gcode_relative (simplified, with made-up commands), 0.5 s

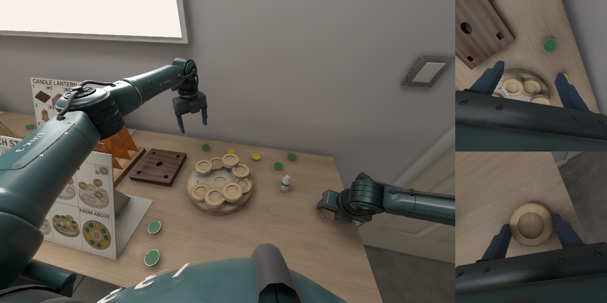R 456 -263 19, 36 -9 -93, -25 -97 0, 69. L 639 263 165, 1 0 -100, 71 -71 1, 86. Base. Head 12 42. Camera 111 17 542, 72 15 -67, 20 -98 0

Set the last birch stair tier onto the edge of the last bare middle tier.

T1 G91 G1 X11.6 Y14.9 Z99.4 A1.7 B-5.0 C3.5 S55.4
